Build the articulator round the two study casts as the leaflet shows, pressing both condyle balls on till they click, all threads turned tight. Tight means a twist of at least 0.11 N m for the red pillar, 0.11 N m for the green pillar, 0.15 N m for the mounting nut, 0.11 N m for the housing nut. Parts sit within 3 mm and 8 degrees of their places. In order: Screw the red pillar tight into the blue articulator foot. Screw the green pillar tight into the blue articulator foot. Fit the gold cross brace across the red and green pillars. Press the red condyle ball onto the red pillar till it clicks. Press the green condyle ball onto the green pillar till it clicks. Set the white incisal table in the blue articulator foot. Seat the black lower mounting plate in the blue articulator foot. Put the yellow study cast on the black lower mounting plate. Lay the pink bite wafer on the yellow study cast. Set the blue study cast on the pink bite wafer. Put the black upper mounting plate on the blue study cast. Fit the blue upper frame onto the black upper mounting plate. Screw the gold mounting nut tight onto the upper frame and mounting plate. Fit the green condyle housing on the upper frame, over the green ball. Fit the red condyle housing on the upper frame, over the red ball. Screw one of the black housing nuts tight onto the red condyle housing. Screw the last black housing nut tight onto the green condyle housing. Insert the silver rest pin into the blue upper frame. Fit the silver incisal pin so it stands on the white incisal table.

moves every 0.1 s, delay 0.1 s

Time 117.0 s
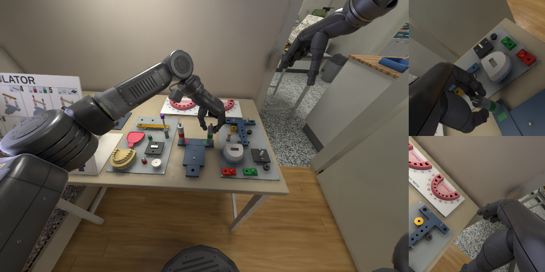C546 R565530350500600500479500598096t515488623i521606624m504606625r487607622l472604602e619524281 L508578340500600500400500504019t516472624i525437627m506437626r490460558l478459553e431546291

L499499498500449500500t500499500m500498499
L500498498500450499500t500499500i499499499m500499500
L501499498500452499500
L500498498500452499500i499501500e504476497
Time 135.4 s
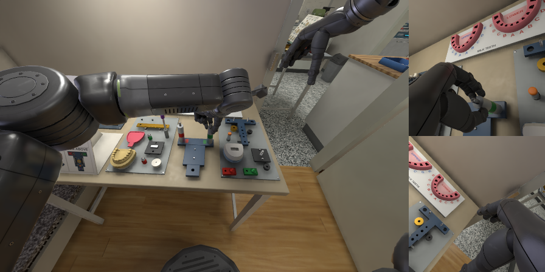C546 R565530349500600500479500598096t515488623i521606624m504606625r487607622l472604602e619524281 L508578340500600500534500406015t516470624i524438625m506440625r490460565l479461558e444527290

L499499498500558500500t500488497i499508497m499507497r500500497
L499499498500557499500r500500497l501500497e459519495
L499499498500555499500m499508497r500500497
L499499499500551499500r500500497l500500498
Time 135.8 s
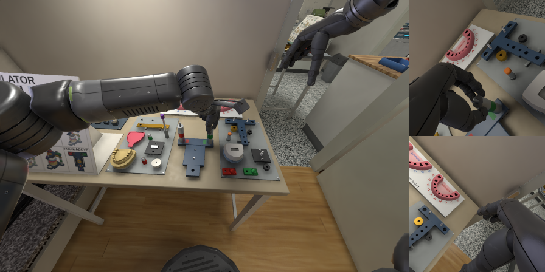C546 R566530350500600500479500598096t515488623i521606624m504606625r487607622l472604602e619524280 L508578340499600500458500409014t516468624i524439625m506440625r490460561l479461555e425531288

L499499499500548500500l500500498
L499499499500548500500r500499497l500500498
L499499499500548500500
L498499499499550499500
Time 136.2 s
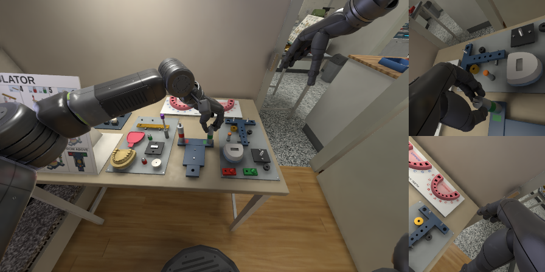C546 R566530350500600500479500598096t515488623i521606624m504606625r487607622l472604602e619524280 L508578340499600500411499455014t515469624i524439625m505440625r491460558l479461553e421540288

L498499499500552500500r499499499l500499499
L499499499500540499500
L499499498500520499500
L498499498500506500500t500490497i499507498m500507498r500499499l500499499
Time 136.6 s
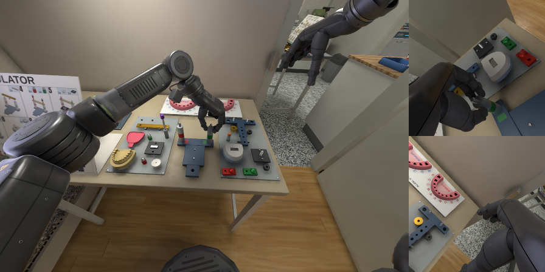C546 R565530350500600500479500598096t515488623i521606624m504606625r487607622l472604602e619524280 L508578340500600499401500512014t516469624i524439625m505440625r490459557l479460552e432547291

Lt499493498i499505499m501505498
Lt499492498i499506499m501506498r500499499l500499499
L499499498500500500500t500491497m500507497
Li499506498r500499500
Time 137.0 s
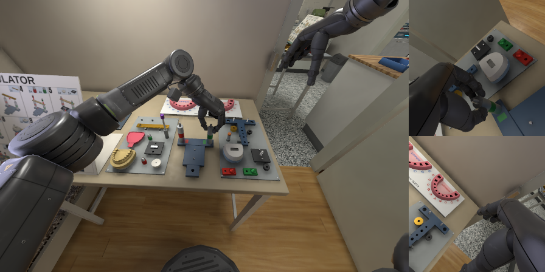C546 R565530350500600500479500598096t515488623i521606624m504606625r487607622l472604602e619524280 L508578340500600499401500514014t515469624i524439625m506440626r490458556l478459551e433547291

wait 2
L498499499t501493498i499504499m500505498
L498499499501498501500t500498500i500501500m500502500
Lt500501500i500499500m500499500
L498499499501495501500t500501500i500499500m500499500
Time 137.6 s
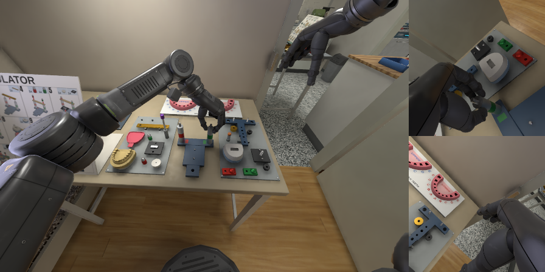C546 R565530350500600500479500598096t515488623i521606624m504606625r487607622l472604602e619524280 L508578340500600499401501514015t514469624i524439625m506440626r490457556l478459551e433547291

L498499499500478500500t500502500i500498500m500498500
L498499499500460500500t500502500i500498500m500498500e468489493
L499499498500451500500
L499498498501450500500t500499500
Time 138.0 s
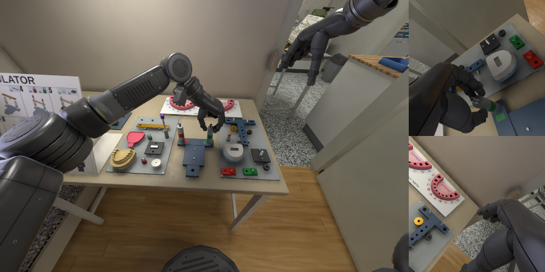C546 R565530350500600500479500598096t515488623i521606624m504606625r487607622l472604602e619524281 L508578340499600499401499487020t514471624i524436626m506437626r490457556l478459551e426546290

L500499498501451499500t500499500m500500499
L500499498501453499500
L500499499500453499500e509491502
L501498499500449500500
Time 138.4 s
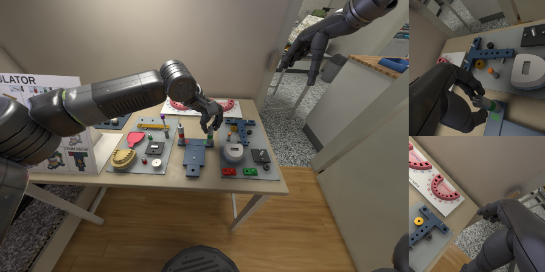C546 R566530350500600500479500598096t515488623i521606624m504606625r487607622l472604602e619524281 L508579340500600500429500429020t514471624i524435626m506436625r490457556l478459551e420536288

L501498499500444500500
L501498498501441500500
L500498498500441500500t500501500i500499500m500498500r500502503l500501503
L500499499500441500500r500501503e556487503
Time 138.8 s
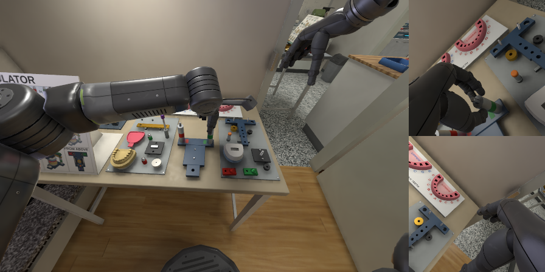C546 R566530350500600500479500598096t515488623i521606624m504606625r487607622l472604602e619524281 L508578340500600500495500400020t514471624i524436626m506436625r490457556l478459551e431532290

L500499499500442501500t501501500r500502507l501502506
L500499498500457501500r500501505l500500504
L500499497499478501500r500500503l500500503
Li499500500m501500500r500500502l500500502
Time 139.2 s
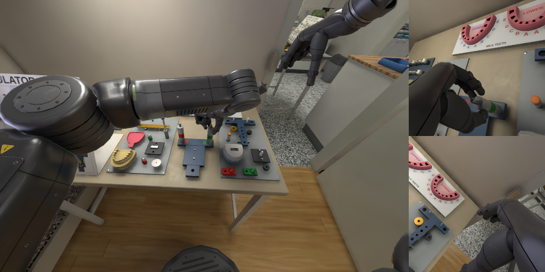C546 R565531350500600500479500598096t515488623i521606624m504606625r487607622l472604602e619524281 L508578340500600501563500422022t515472624i524435626m506434625r490459562l478460556e449530291

Lr500500502l501501503
hold
Lt500497501i500505500m500504500r500501502
Lm500505500
